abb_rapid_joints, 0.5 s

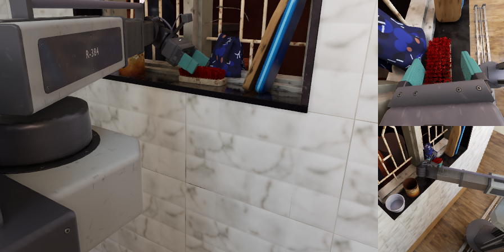R joints -27 135 121 -58 -103 -82, 666 144 1270, 17 -84 -52, -98 -20 0, 80. Torso joints 894. Base. Camera -168 -391 1425, 78 53 -33, 56 -83 1
MoveAbsJ [-26.9,135.5,121.1,-57.9,-103.4,-82.0], vmax, fine, tool0;
g_MoveTo 80.0;
Set_torso [894.2];
Set_base [0.0,0.0,0.0];

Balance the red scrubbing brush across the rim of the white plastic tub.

MoveAbsJ [-27.0,133.4,119.1,-52.6,-102.0,-80.8], vmax, fine, tool0;
